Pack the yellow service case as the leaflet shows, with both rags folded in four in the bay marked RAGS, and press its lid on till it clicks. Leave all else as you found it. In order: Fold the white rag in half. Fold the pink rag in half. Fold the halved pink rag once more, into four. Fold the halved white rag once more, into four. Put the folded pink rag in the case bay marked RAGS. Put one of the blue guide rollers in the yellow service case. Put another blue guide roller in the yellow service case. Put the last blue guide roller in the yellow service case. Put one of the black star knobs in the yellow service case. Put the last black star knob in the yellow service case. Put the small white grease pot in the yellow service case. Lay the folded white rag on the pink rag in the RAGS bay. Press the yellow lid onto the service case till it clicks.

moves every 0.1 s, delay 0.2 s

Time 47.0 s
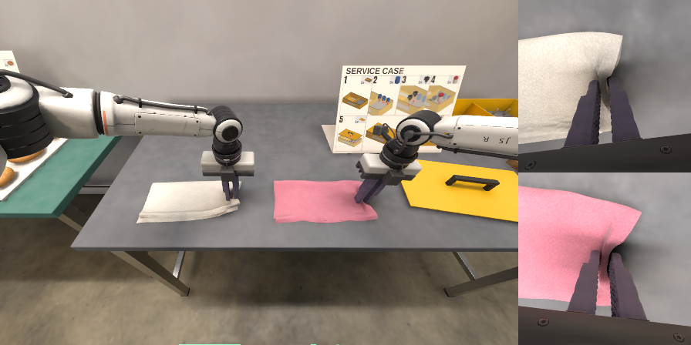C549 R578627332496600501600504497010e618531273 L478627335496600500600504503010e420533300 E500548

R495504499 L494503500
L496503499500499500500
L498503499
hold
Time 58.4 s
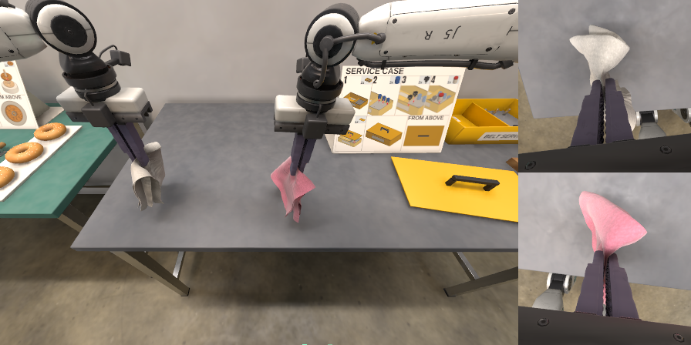C549 R519582321497600501600503497004e588507288 L430580331497600500600503504004e383513274 E500548

R481467461499500498500 L521457496499500498500e514479502
R481467461 L512474497
R482469464499500499500e485476490 L504492499500500499500
R488481478
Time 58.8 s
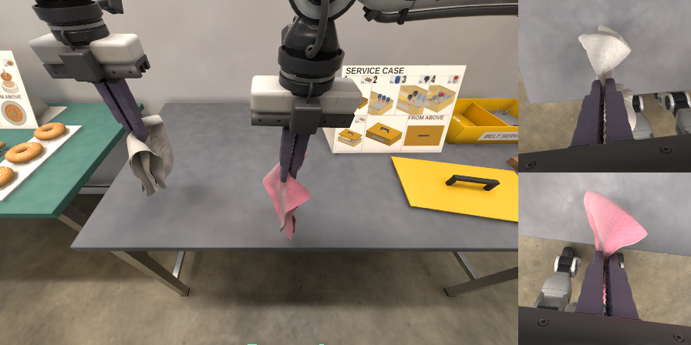C549 R509566302499600501600501496004e583497285 L438562329500600500600500503004e388506275 E500548

R496494492
hold
R501501501
hold
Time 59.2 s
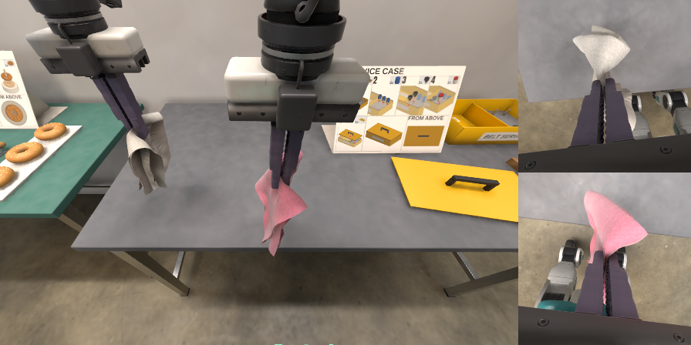C549 R507563298500600500600500496004e581493283 L438563330500600500600500503004e388506275 E500548

hold
R499500501
hold
hold
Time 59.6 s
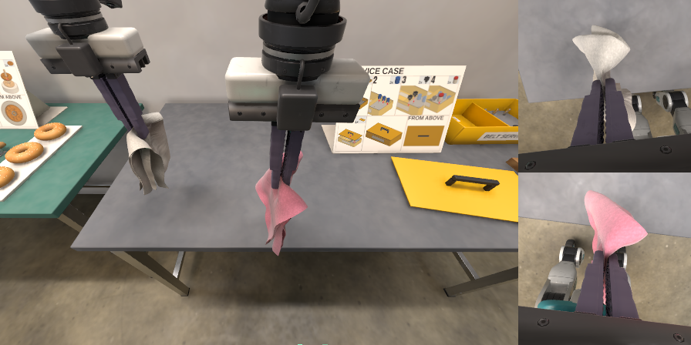C549 R507563298500600500600500496004e581493283 L438563330500600500600500503004e388506275 E500548

hold
B500500499
B500500495
B501500489
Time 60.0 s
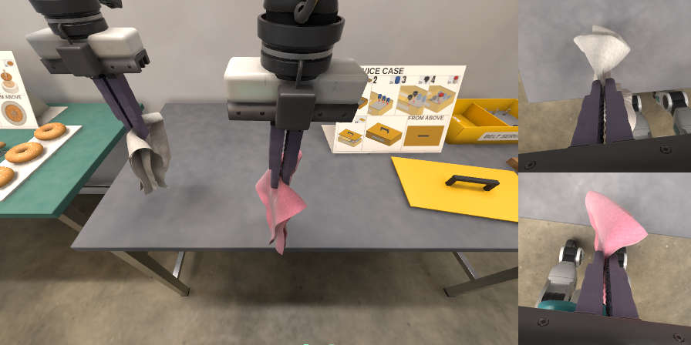C549 R507563298500600500600500496004e581493283 L438563330500600500600500503004e388506275 E500548

B502500482
B503500476
L501500500 B503500470
L501500500 B503500465
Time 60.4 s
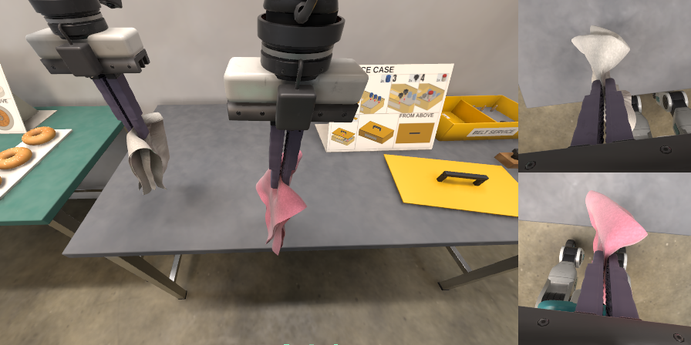C549 R507563298500600500600500496004e580493284 L438563330500600500600500503004e387506274 E500548

B504500460
R501500500 B505500455
L501500501 B505500449
B505499444
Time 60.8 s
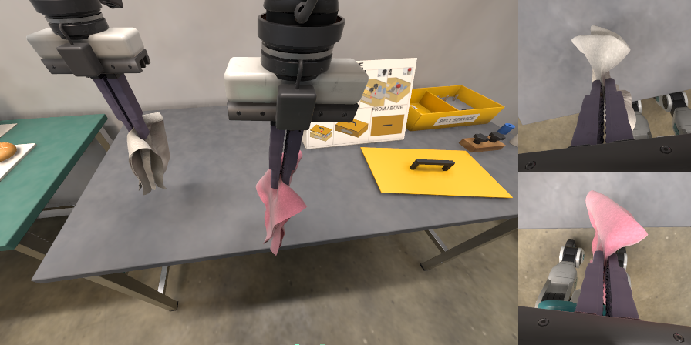C549 R507563298500600500600500496004e581493283 L439563330500600500600500504004e388506275 E500548

B506499440
B507500437
B507500433
B507499429
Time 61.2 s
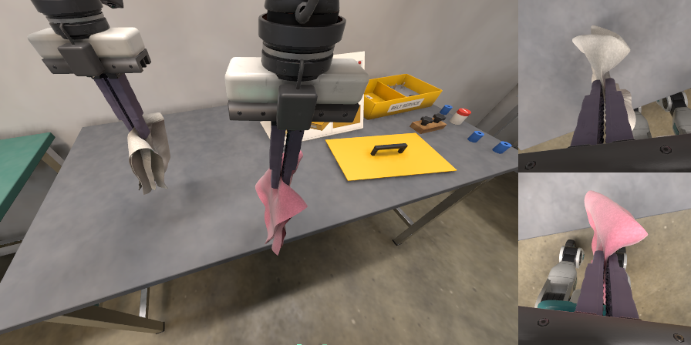C549 R507563298500600500600500497004e581493283 L439563330500600500600500504004e388506275 E500548

B507499425
B507500423
B508500421
L500500500 B508499419
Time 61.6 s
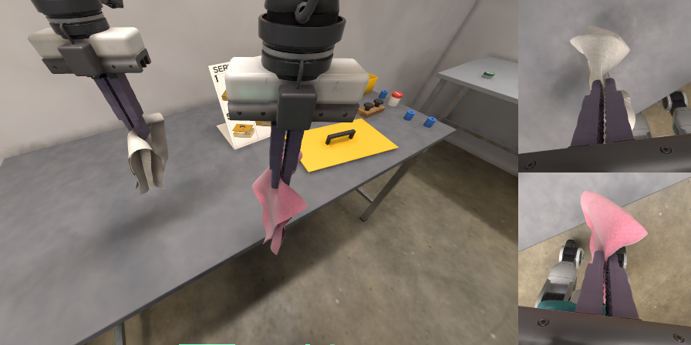C549 R507563298499600500600500497004e579493285 L439563330500600500600500504004e386506272 E500548

R501500500 B508499418
B508499417
B509500416
B509500416
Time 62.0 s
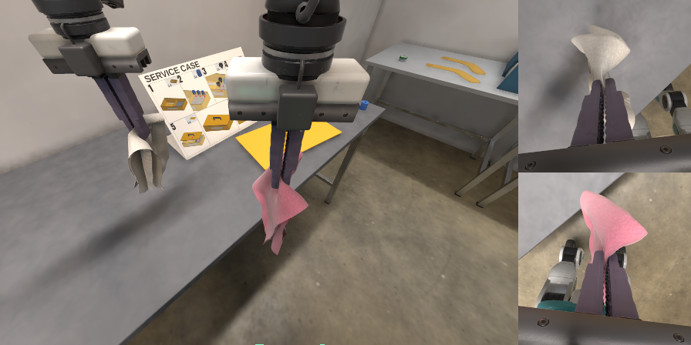C549 R507563298500600500600500497004e581493283 L439563330500600500600500504004e388506275 E500548

B508499416
B508499417
B508499418
B508499419
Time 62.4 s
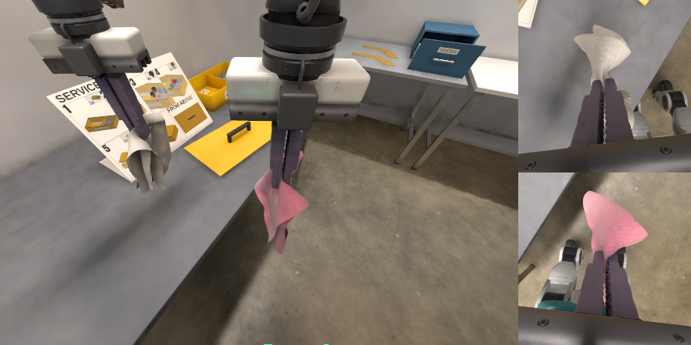C549 R507563298499600500600501497004e579493285 L439563330500600500600500504004e386506271 E500548

B508500421
B507500424
B507500427
B507499430
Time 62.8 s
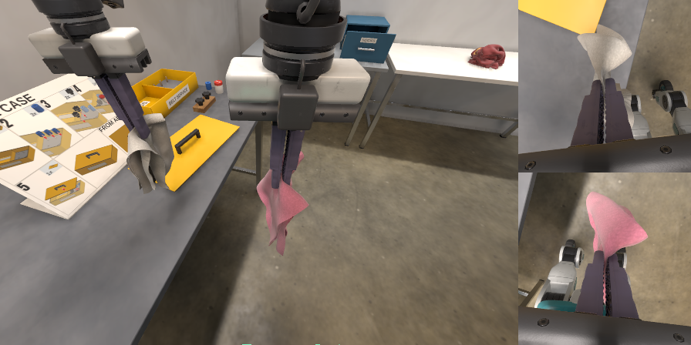C549 R507563298500600500600500497004e581493283 L439563330500600500600500504004e388506275 E500548

B507499434
B506500438
B506500442
B505500446
